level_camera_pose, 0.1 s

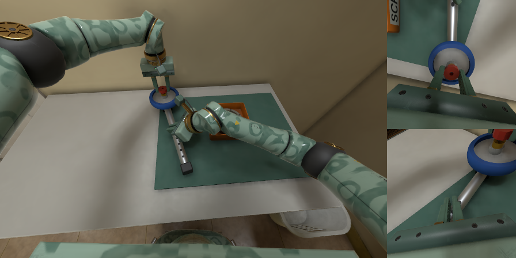R -85 456 319, -67 68 31, 40 -2 91, 6. L -126 392 474, 0 100 0, -99 0 -12, 33. Base. Camera 510, 0 82 57, 100 0 0
R479614330433568531540498591006 L469598368500600500401500488033 B500500500

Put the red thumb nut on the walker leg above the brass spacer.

R479615330434568530540499591008 L469598369500600500402500481045
